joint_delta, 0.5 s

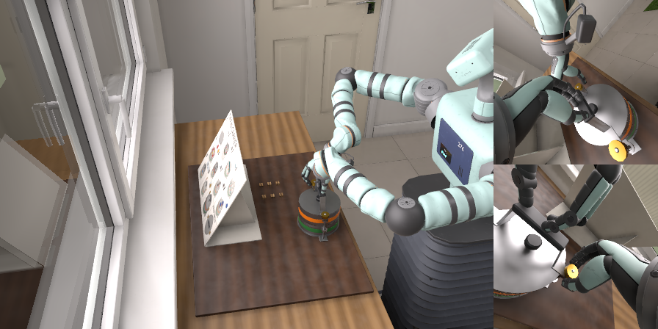R joints 73 66 -76 128 70 -96 123, 454 -186 927, -1 -1 -100, 99 -15 0, 30, tips 12 18 104, 20 59 105, 5 62 106. L joints 90 29 -75 85 119 -62 -8, 460 -92 978, 0 1 -100, 5 100 1, 18, tips 13 -24 105, 20 -56 106, 5 -54 105. Torso joints 256. Base. Camera 817 1014 1954, -8 -79 -61, -99 14 -4

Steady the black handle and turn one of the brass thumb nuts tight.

R471580516483445822053493t500504500i500497500m500493499 L487497499495493508488499t499500500i500503500m500499501 T499 B500500500
